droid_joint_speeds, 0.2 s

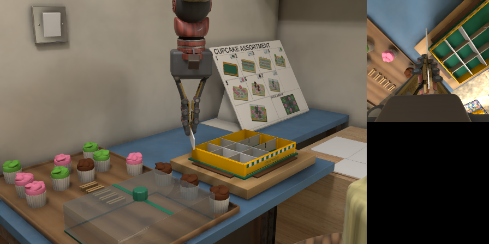R joints 56 40 22 64 0 52 7, 441 -609 121, 2 -2 -100, -89 -45 -1, 2. Torso joints 278. Camera 125 243 393, 35 -89 -28, -93 -36 0

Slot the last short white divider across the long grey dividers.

[0.24, 0.07, -0.03, -0.09, -0.01, -0.01, -0.97, 1.00, 0.000]
